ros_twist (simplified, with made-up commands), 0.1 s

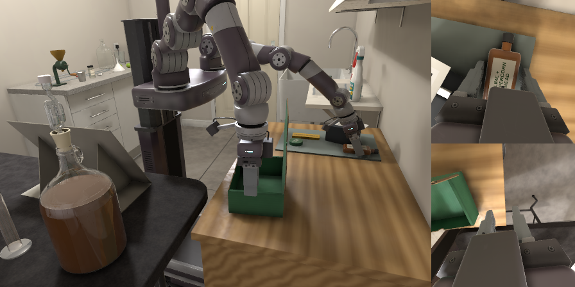R 428 -497 172, 0 -1 -100, 17 -98 1, 34. L 698 122 25, 42 1 -91, 1 -100 0, 69. Base. Camera 578 -1034 519, -37 84 -40, 92 38 -5

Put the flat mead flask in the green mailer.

right_twist: {linear: {x: 0.000, y: 0.000, z: 0.000}, angular: {x: 0.00, y: 0.00, z: 0.00}}
right_gripper: {position: 0.034}
left_twist: {linear: {x: 0.000, y: 0.000, z: 0.000}, angular: {x: 0.00, y: 0.00, z: 0.00}}
left_gripper: {position: 0.063}
cmd_vel: {linear: {x: 0.000, y: 0.000}, angular: {z: 0.00}}
